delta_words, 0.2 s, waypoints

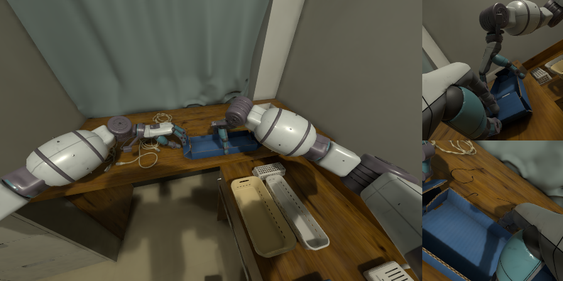R 52 480 553, 2 100 -8, -29 8 95, 119, tips 22 -11 152, 30 132 151, 6 130 155. L -151 452 514, 50 85 18, -79 53 -29, 10, tips 21 -44 153, 30 -74 155, 6 -75 155. Base. Head -9 40. Camera 612, 0 64 77, 100 0 0

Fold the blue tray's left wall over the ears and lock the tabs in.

R right 0 tipaway 0 close 12t499535503i500477505m501481501 L right 13 down 5 away 2 tipaway 1 cw 2 tipright 2 close 8t500496500i500506500m500505500 B500500500
